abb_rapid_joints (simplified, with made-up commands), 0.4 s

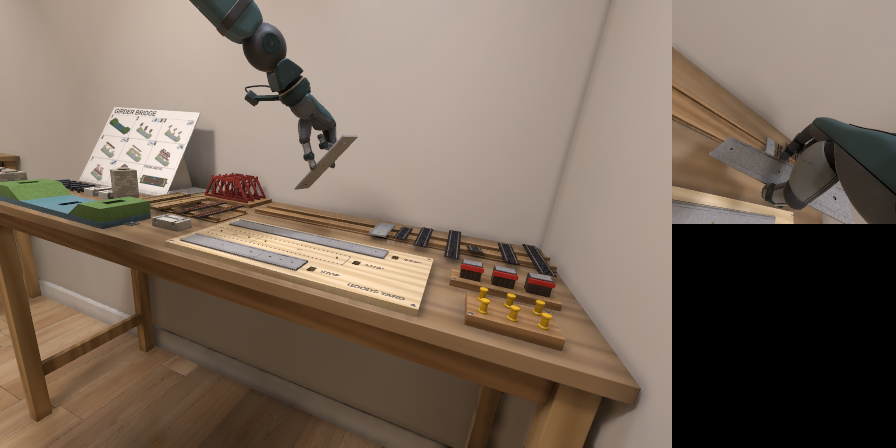R joints 65 42 85 10 -20, 358 -627 170, -13 -21 -97, 66 -75 7, 24, tips 16 18 124, 15 71 126, 7 44 67. Torso joints 643. Base. Camera -314 -603 226, 96 -9 -27, -7 -99 8
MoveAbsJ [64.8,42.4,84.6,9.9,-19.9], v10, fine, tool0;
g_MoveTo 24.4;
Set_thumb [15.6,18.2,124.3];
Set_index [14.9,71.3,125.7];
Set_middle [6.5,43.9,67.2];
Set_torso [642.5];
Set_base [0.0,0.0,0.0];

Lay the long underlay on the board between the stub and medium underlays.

MoveAbsJ [64.7,42.6,84.4,10.0,-19.9], v200, fine, tool0;
g_MoveTo 9.2;
Set_thumb [15.8,23.9,123.6];
Set_index [15.4,66.2,124.8];
Set_middle [6.6,43.9,67.3];
Set_base [-117.1,-6.3,6.5];
